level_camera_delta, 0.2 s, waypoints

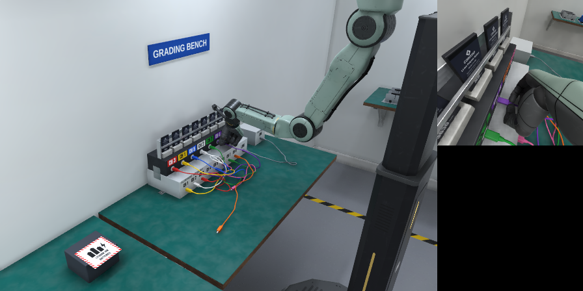R 33 764 1534, -44 90 3, 61 28 74, 0, tips 21 45 128, 25 66 130, 8 53 81, -13 50 73. Base. Camera 860, 1 45 90, 100 -2 0

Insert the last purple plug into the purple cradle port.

R499498500500500500508t502491500i499511501m500500508r500499506 B500500500
